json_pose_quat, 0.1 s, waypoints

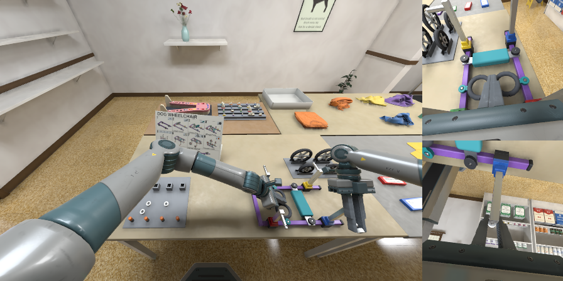R 290 -515 148, -79 -1 -62, 1 -100 0, 20. L 430 -342 44, 1 -74 -67, -100 -1 0, 0. Base. Head 0 43. Camera 137 -2 710, 73 0 -68, 0 -100 0
{"right": {"position": [0.290, -0.515, 0.148], "rotation": [0.004, 0.899, 0.006, -0.438], "gripper": 0.020}, "left": {"position": [0.430, -0.342, 0.044], "rotation": [0.283, 0.651, -0.643, 0.288], "gripper": 0.000}, "base": [0.000, 0.000, 0.000], "head": [-0.002, 0.747]}

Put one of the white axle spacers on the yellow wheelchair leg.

{"right": {"position": [0.291, -0.512, 0.149], "rotation": [-0.006, 0.899, -0.014, -0.438], "gripper": 0.000}, "left": {"position": [0.430, -0.342, 0.039], "rotation": [0.281, 0.653, -0.643, 0.284]}, "head": [0.005, 0.747]}
